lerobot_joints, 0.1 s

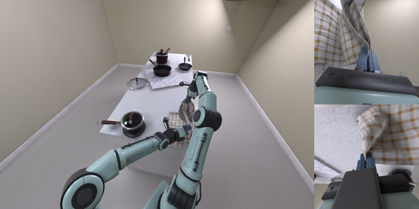R joints 78 21 29 52 -10 82 91, 238 -663 1086, 19 -3 -98, -53 84 -13, 7. L joints -40 57 43 96 -33 -2 -139, 108 -450 1092, -21 -92 -33, -59 -15 80, 7. Torso joints 332. Camera 10 -61 1623, 48 -54 -69, -75 -67 0
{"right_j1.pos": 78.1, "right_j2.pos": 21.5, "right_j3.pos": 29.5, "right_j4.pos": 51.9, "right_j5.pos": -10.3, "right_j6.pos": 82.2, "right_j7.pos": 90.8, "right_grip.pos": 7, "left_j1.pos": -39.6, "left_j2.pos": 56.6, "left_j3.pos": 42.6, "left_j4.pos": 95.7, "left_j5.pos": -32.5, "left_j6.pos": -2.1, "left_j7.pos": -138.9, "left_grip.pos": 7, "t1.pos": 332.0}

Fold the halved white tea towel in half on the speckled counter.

{"right_j1.pos": 81.1, "right_j2.pos": 22.4, "right_j3.pos": 29.4, "right_j4.pos": 46.7, "right_j5.pos": -8.0, "right_j6.pos": 85.8, "right_j7.pos": 86.9, "right_grip.pos": 8, "left_j1.pos": -44.3, "left_j2.pos": 56.2, "left_j3.pos": 41.2, "left_j4.pos": 93.3, "left_j5.pos": -33.2, "left_j6.pos": -2.1, "left_j7.pos": -139.1, "left_grip.pos": 6, "t1.pos": 332.0}
